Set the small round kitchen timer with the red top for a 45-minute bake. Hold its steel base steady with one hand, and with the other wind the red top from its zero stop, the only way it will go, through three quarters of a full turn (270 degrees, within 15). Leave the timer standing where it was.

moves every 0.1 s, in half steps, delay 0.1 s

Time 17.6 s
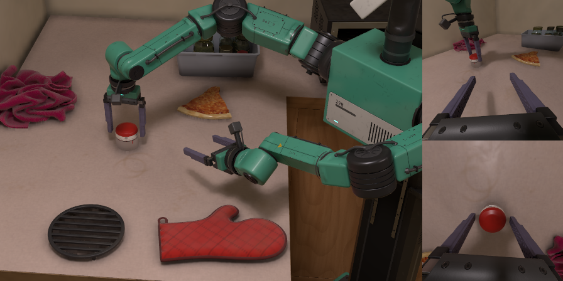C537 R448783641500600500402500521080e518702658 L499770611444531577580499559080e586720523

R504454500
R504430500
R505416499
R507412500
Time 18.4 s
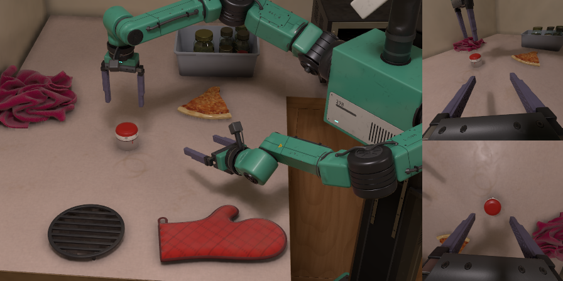C537 R448758641500600500402500521080e521695660 L499770611444531577580499559080e586720523

hold
hold
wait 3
R507498500
hold
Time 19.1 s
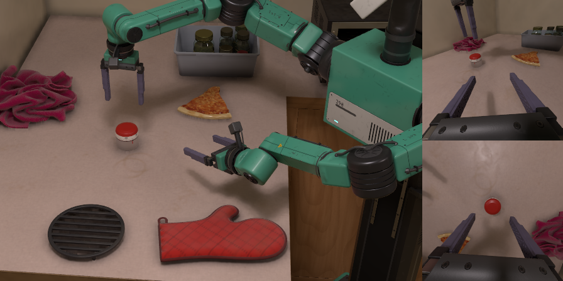C537 R448758641500600500402500521080e521695660 L499770611444531577580499559080e586720523

hold
hold
hold
hold
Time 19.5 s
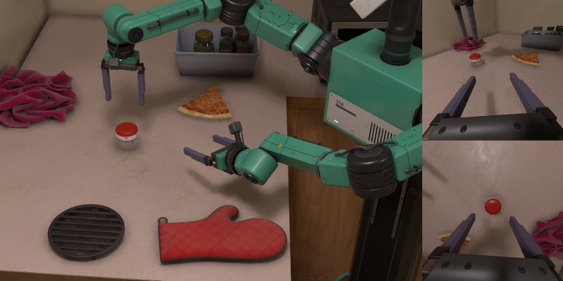C537 R449758641500600500402500521080e521695660 L499770611444531577580499559080e586720523

hold
hold
hold
hold
